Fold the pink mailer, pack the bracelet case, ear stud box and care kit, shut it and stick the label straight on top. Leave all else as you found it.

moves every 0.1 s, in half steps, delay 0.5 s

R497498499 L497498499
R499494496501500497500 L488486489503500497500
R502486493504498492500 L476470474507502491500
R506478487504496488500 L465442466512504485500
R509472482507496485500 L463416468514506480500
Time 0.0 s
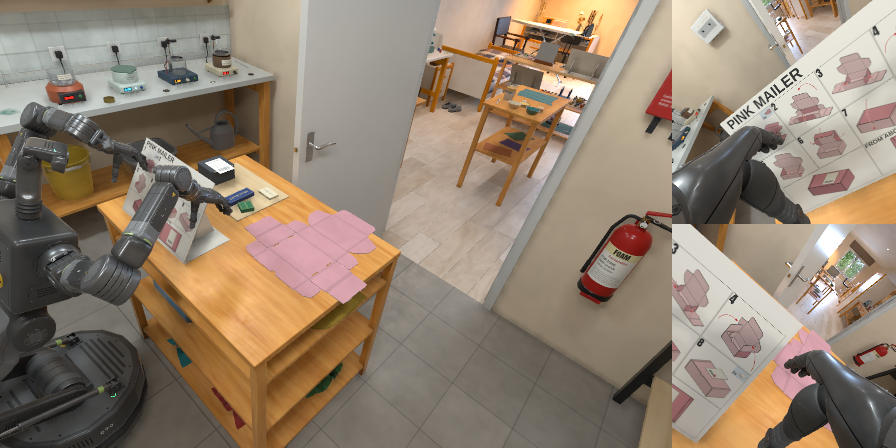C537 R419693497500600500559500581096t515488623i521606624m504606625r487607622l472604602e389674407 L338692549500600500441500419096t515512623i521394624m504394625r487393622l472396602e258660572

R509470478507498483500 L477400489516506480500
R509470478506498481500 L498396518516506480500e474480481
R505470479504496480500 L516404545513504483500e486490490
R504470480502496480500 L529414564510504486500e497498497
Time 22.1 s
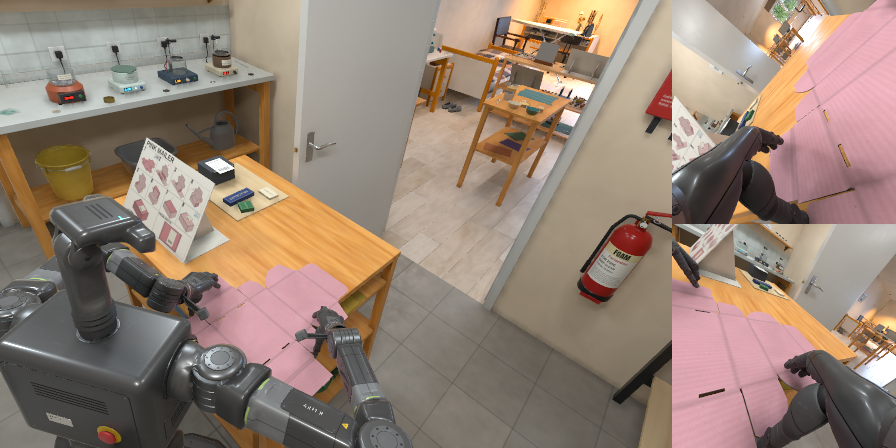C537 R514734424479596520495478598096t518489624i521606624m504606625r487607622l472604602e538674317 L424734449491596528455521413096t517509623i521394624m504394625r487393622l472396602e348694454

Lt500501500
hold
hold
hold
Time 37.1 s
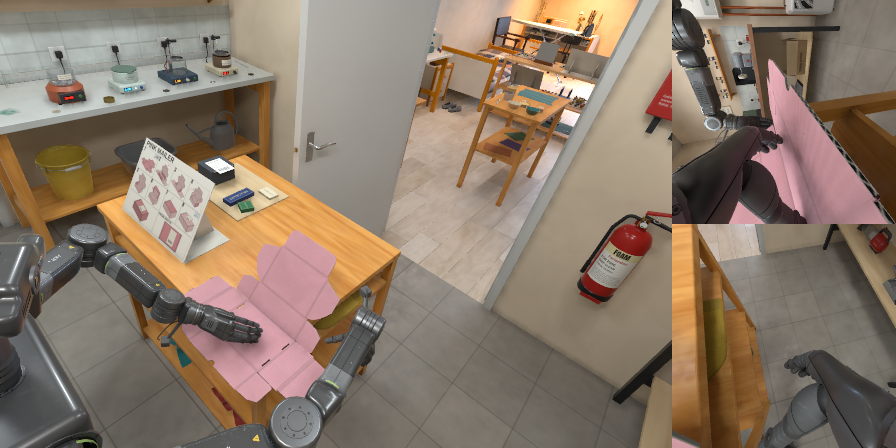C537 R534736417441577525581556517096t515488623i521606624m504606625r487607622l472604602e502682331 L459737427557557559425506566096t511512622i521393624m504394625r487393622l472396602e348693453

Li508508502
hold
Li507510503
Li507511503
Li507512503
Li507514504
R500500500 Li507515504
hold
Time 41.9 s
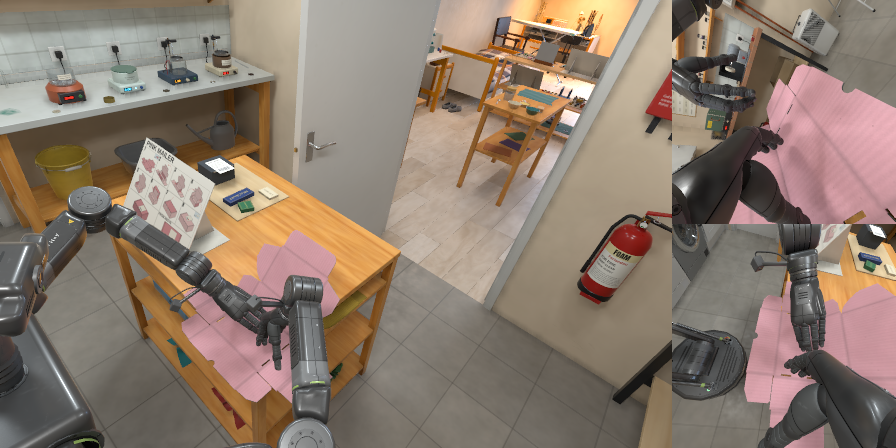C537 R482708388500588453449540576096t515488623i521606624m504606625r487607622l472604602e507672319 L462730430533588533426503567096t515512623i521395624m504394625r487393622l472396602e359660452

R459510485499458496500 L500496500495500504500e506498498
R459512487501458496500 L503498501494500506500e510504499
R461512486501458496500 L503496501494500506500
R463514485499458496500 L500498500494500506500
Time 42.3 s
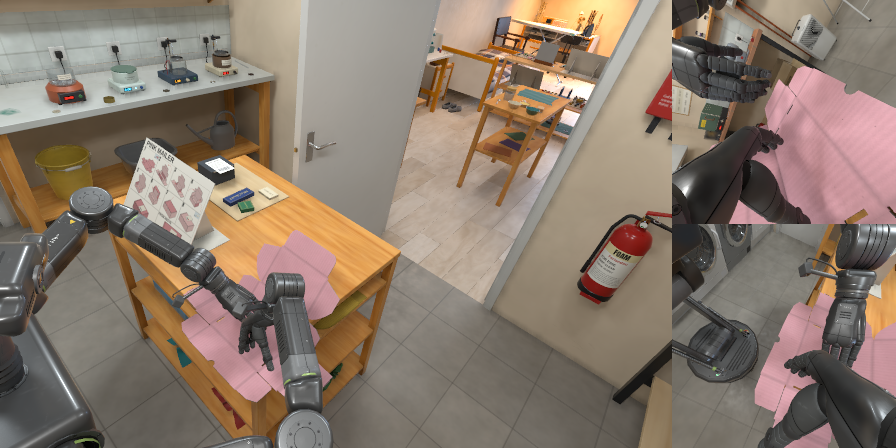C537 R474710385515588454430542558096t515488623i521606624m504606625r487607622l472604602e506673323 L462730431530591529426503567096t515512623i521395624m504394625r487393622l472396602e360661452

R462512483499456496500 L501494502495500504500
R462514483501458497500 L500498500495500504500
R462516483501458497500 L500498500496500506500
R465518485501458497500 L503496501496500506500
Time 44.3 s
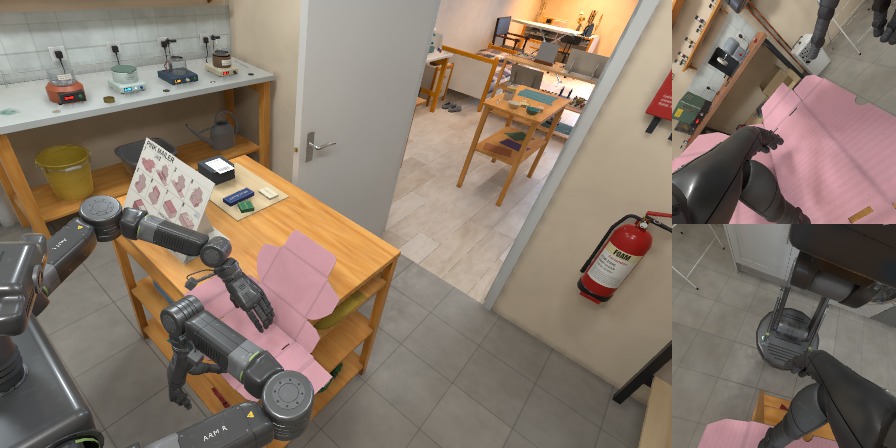C537 R446730375552583518436552444096t515488623i521606624m504606625r487607622l472604602e498677341 L463730432513598512426502567096t515512623i521395624m504394625r487393622l472396602e366667452

R499536490502458499500 L503498501496500506500
R503538490501458502500 L501496502495500504500
R506538492499458503500 L501496502494500506500
R511542494498458501500 L503496501494500506500
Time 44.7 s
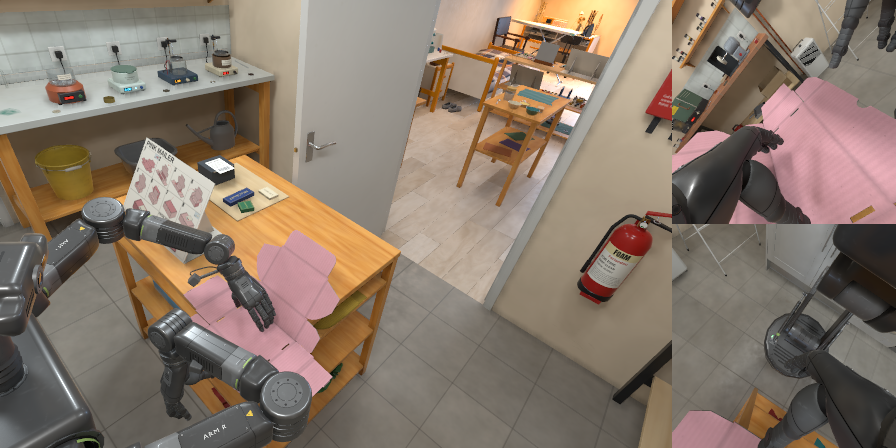C537 R444736374545583533455553428096t515488623i521606624m504606625r487607622l472604602e497681342 L464729432510599508426502567096t515512623i521395624m504394625r487393622l472396602e367668452

R515544495498458501500 L503498501494500506500
R521546495498456501500 L502498499494500506500
R524544496496460501500e512504475 L502498499494500506500
R516528497497472499500e507500485 L502496499
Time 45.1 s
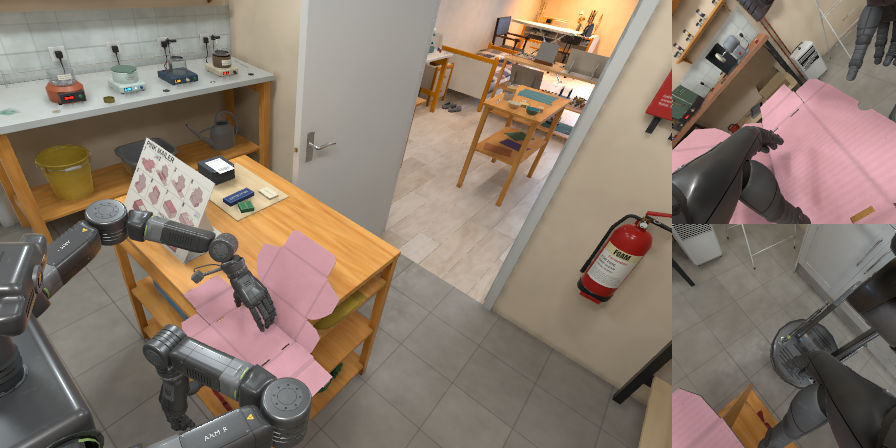C537 R444743373534583545476553419096t515488623i521606624m504606625r487607622l472604602e498684340 L464729433506600504426502567096t515512623i521395624m504394625r487393622l472396602e369669451

R506510500
hold
hold
R499498498
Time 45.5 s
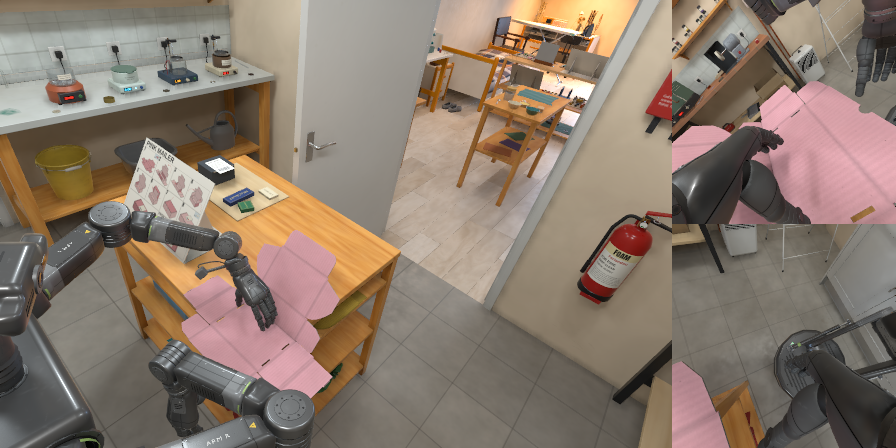C537 R447752372520584551500552414096t515488623i521606624m504606625r487607622l472604602e500687335 L464729433502600500426502567096t515512623i521395624m504394625r487393622l472396602e371670451

hold
hold
R499496498
hold
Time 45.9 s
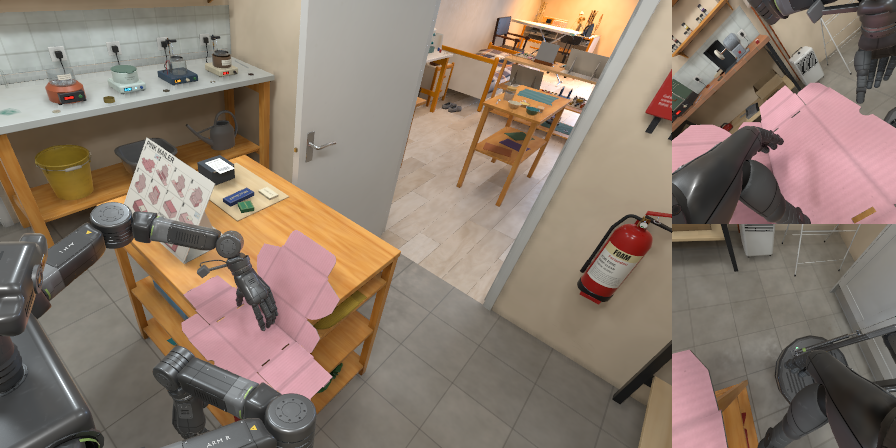C537 R448754373517584551505551414096t515488623i521606624m504606625r487607622l472604602e500687335 L465729433501600499426502567096t515512623i521395624m504394625r487393622l472396602e372670450

hold
hold
hold
hold
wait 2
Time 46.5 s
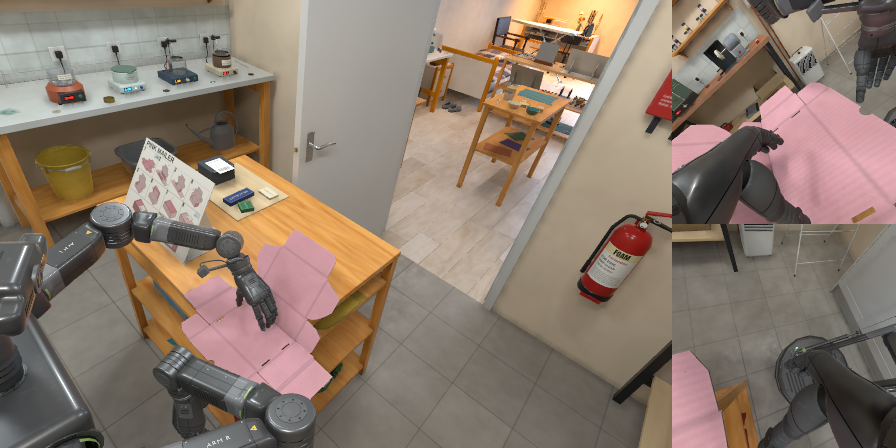C537 R448754372518584551505551414096t515488623i521606624m504606625r487607622l472604602e500687334 L465729433501600499426502567096t515512623i521395624m504394625r487393622l472396602e372670450

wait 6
R505496509 L496512499
R511492519 L492526501500502500500e498508501
R513490525 L492536501
R512490521500502500500 L494532502
R507492514 L496528499
R505492509 L497522499
R503486508 L497524497
R505476507498500501500 L497528499
R507456508494500500500 Lt500499501
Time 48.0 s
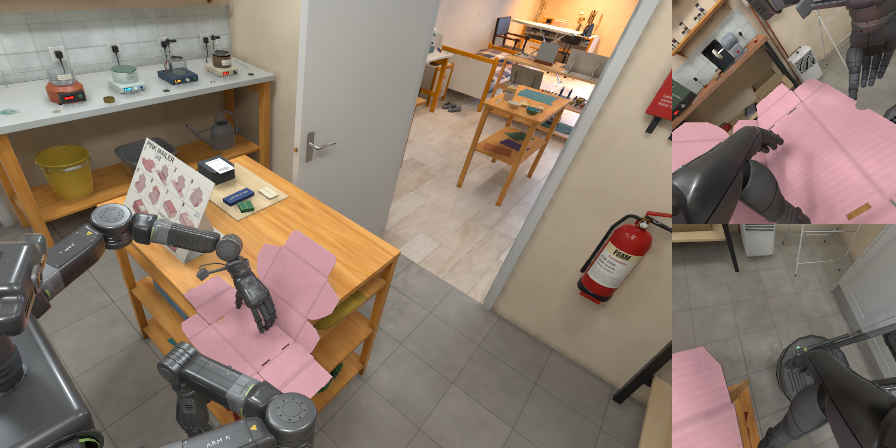C537 R450753376518584551505551414096t515488623i521606624m504606625r487607622l472604602e500685335 L464734434501600499426502567096t515512623i521395624m504394625r487393622l472396602e372672450

R512438509491500499500
R522428514491500499500 Lt499497501
R532428519490500501500t503497499 Lm499498502
R542434530491500503500t504495499 Lt499497501
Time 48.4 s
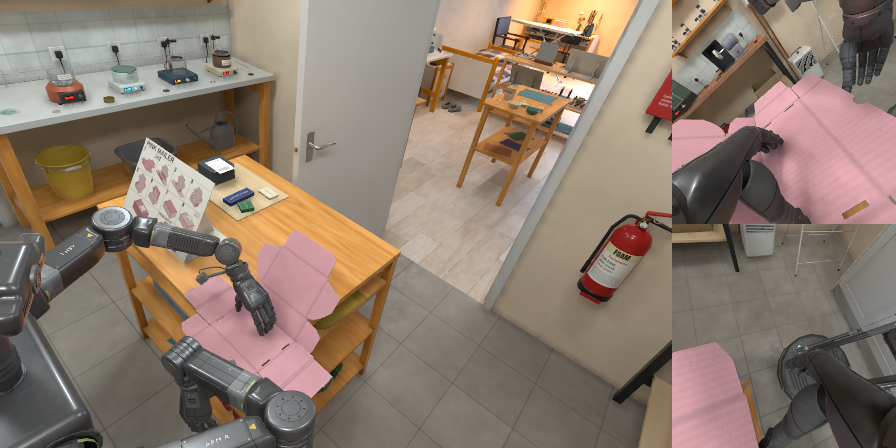C537 R451751378518584551504551414096t515488623i521606624m504606625r487607622l472604602e500684335 L464736434503600499426503567096t515514622i521395624m504394625r487393622l472396602e371674451

R547442539489498506500t506493498e502460495
R553454549489498504500t507493498e497452503 L495528498t499497500
R555468555489500504500t508492498e491454512
R555488559492502501500t508493498e488474519 Lm500498501
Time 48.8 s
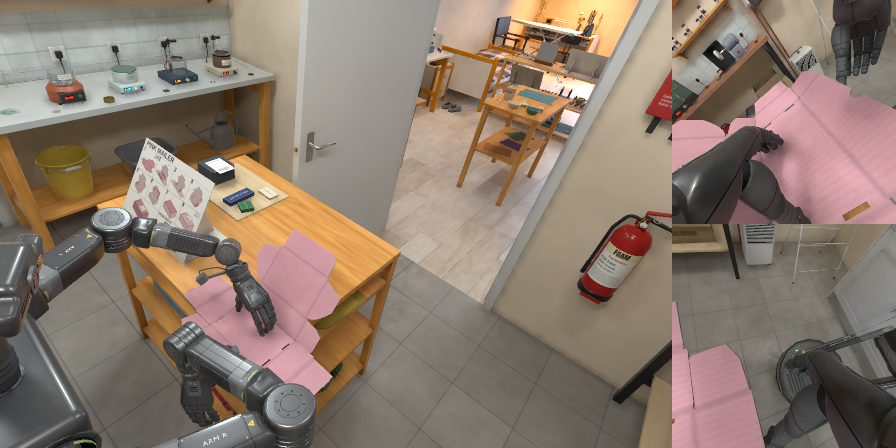C537 R454740380518587546505546411096t511492624i521606624m504606625r487607622l472604602e501676335 L464736434503600499426503567096t516514622i521395624m504394624r487393622l472396602e371674451

R554510557496502501500t509493498e488498521
R544532546498502501500 Lt499495501
R531548529t507495499 Lt499494502
R515538514t505498499 Lt500493502
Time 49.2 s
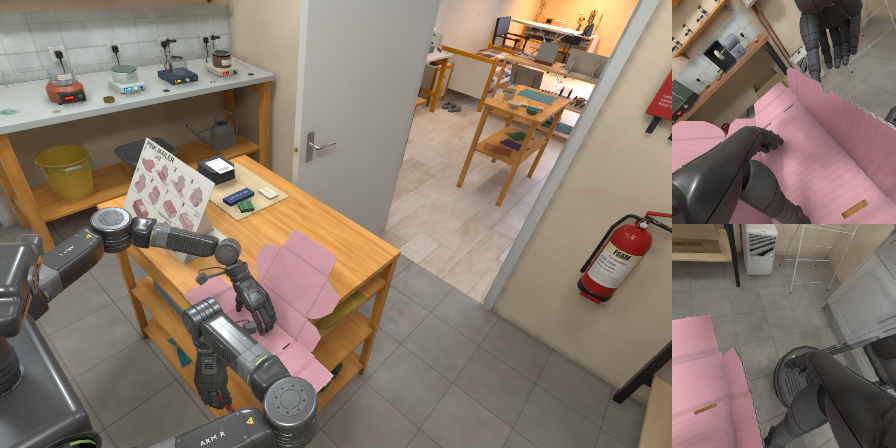C537 R462730387514591539505539408096t511490623i521606624m504606625r487607622l472604602e500668336 L464736434504600499426504567096t515513622i521395624m503394625r487393622l472396602e371674451

Rt504501500 Lm501499501
Rt503504502 Lt500495501
Rt504506502
Rt504507503
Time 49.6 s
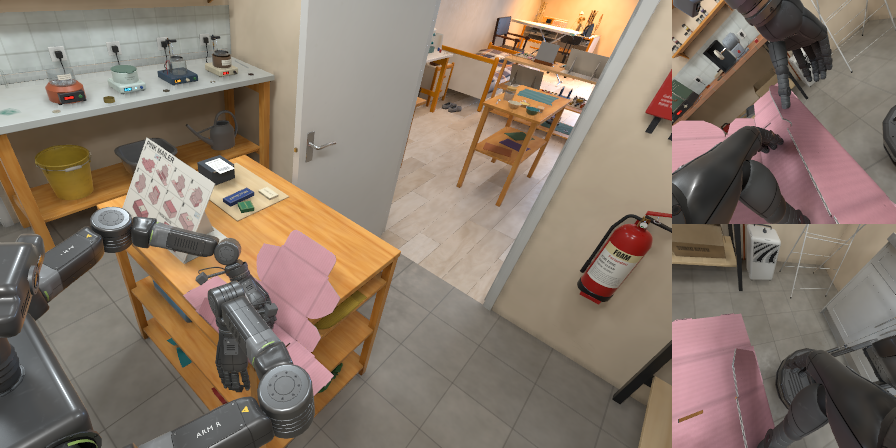C537 R470733396514592536505536407096t517484622i521606624m504606625r487607622l472604602e498670339 L464736434503600499426503567096t515513622i521395624m504393625r487393622l472396602e371674451

Rt502509503 Lm502499501
Rt502509503
R506508504t502510504
R502496499t502511504 Lm502500501
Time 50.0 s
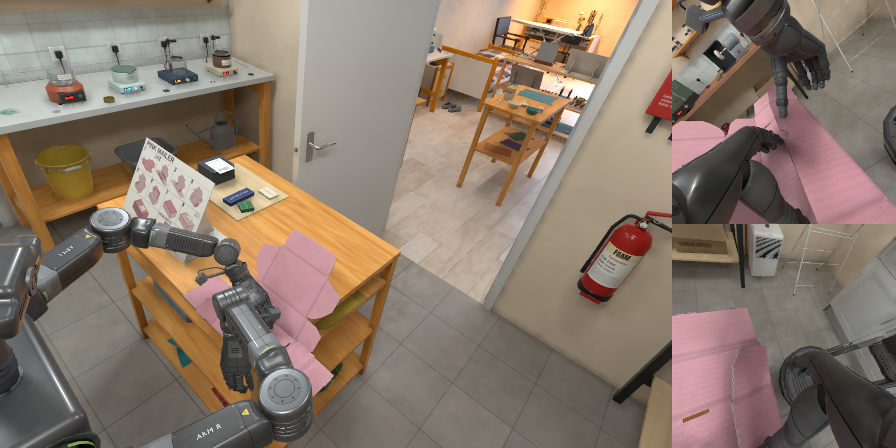C537 R471735397514591539505538408096t517481620i521606624m504606625r487607622l472604602e499671339 L464736434504600499426503567096t515512622i521395624m503393625r487393622l472396602e371674451

R495482491t501512504
R479470478t502512504
R466466463t501509503
R461470448t501504501 Lm501501501
R466478440t500501500
